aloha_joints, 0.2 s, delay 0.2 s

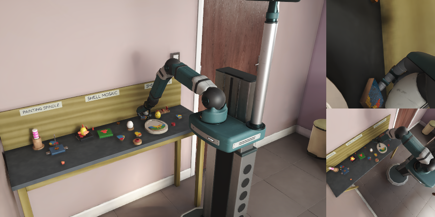R joints 88 70 78 -14 -44, 78 -695 16, -40 -29 -87, 59 -81 0, 22, tips 15 21 125, 15 72 126, 6 43 71. Torso joints 719. Base. Camera 931 925 924, -48 -77 -42, -85 53 0
[1.527, 1.215, 1.367, -0.246, -0.763, 0.23, 0.015, 0.021, 0.125, 0.015, 0.072, 0.126, 0.006, 0.043, 0.071, 0.719, 0.000, 0.000, 0.000]

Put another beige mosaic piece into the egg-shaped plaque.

[1.525, 1.195, 1.382, -0.240, -0.761, 0.08, 0.015, 0.028, 0.124, 0.015, 0.065, 0.125, 0.006, 0.043, 0.066, 0.719, 0.000, 0.000, 0.000]
